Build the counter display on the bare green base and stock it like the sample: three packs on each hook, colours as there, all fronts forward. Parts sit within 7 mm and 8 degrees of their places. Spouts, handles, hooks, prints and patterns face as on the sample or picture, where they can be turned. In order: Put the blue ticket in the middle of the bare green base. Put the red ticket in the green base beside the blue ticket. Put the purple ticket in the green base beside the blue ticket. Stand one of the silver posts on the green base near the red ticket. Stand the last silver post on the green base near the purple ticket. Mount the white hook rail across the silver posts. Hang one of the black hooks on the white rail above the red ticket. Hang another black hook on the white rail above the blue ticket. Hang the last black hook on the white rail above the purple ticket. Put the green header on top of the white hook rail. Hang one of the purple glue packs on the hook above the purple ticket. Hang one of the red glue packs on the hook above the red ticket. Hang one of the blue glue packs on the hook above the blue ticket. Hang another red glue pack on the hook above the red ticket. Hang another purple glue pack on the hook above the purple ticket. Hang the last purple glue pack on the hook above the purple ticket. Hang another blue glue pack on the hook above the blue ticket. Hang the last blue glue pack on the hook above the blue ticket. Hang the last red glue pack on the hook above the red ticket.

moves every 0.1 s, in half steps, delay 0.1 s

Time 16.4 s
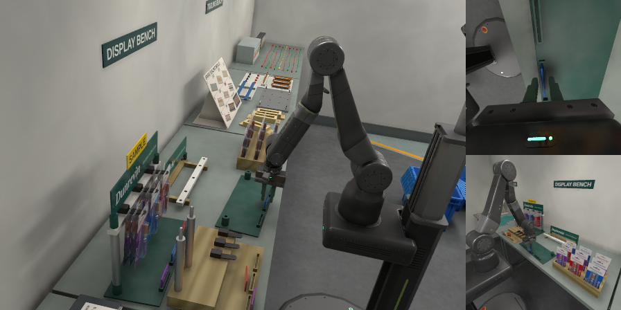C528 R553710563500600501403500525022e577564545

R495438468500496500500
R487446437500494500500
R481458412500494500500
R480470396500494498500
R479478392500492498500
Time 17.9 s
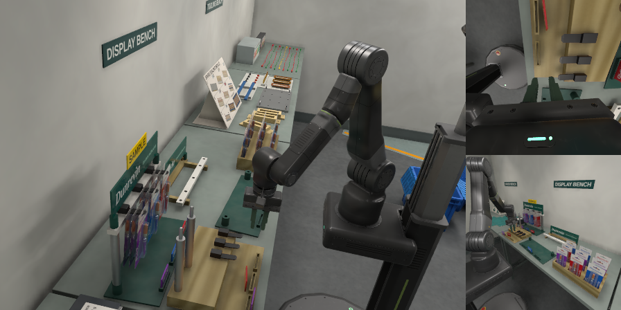C528 R538691492500600501400500509022e592560511

R478518396498494500500
R479526402498494500500
R485536428498494500500
R493538457
R498526482498498500500
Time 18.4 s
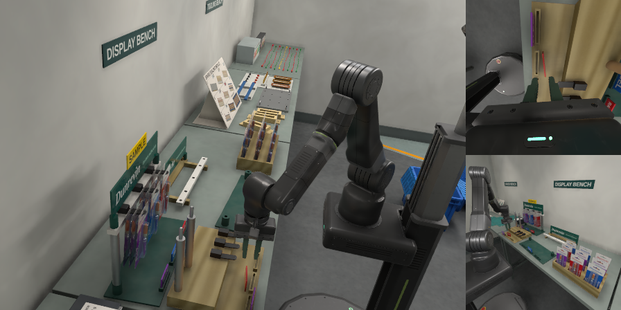C528 R532697465500600501400500503022e586570495

R499510496
hold
hold
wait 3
R503498504
hold
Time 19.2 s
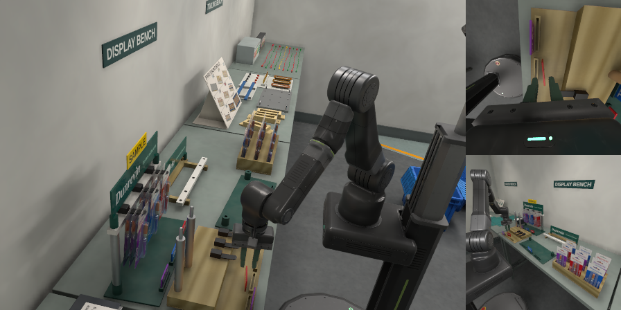C528 R531701463500600500400500502022e584572492

R503498504
hold
hold
R500518502
R500538500
R500550500
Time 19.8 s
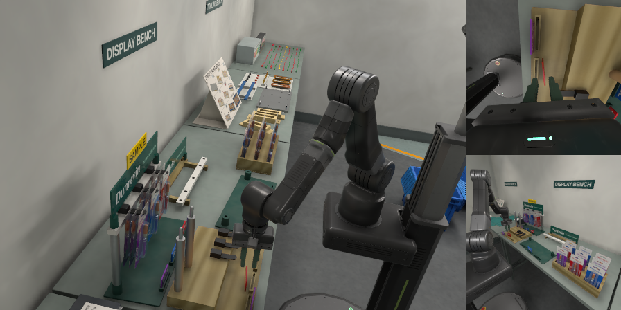C528 R532702463500600500400500502022e584573492

R500548500
R500532502
R500514502
hold
hold
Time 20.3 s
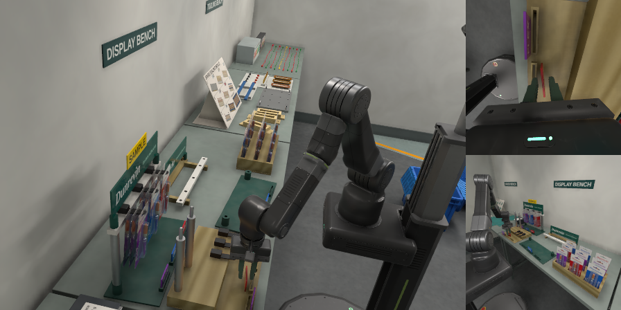C528 R531712463500600500400500502022e579579488

R502498502500500502478
hold
R502498502500500500500
hold
hold
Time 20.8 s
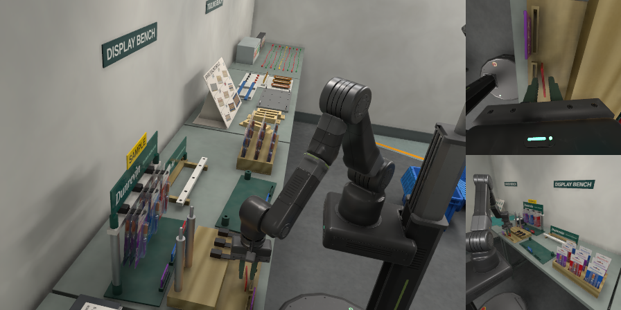C528 R531712463500600500400500502011e580578487

hold
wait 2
R500480500
R501458504
R506444517500502500500
R512442536
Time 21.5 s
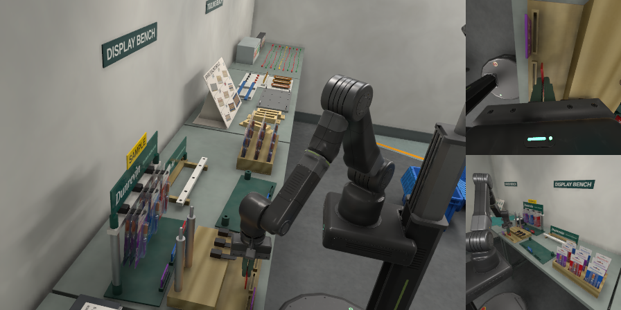C528 R531708463500600500400500502003e581576489

R516448564500504500500
R520458588500504500500
R523468599500506500500
R525474601500506500500
R526480603502504500500
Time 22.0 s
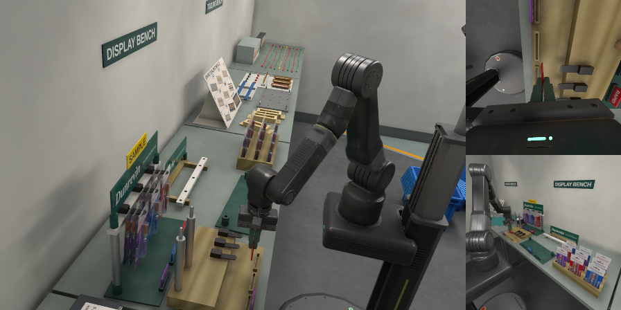C528 R535696481500600500400500506003e588565504

R524484603502504500500
R524486603500506500500
R524486605500506500500
R524486605502506500500
R524488605502504500500
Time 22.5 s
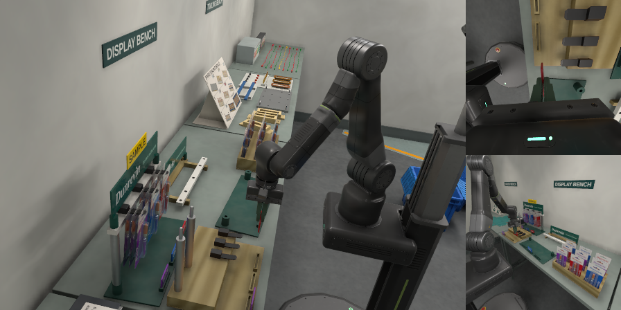C528 R542692509500600499401500511003e594557519

R526492605502504500500
R526492603502506500500
R524494603502506500500
R524494605500504500500
R524498605500504500500
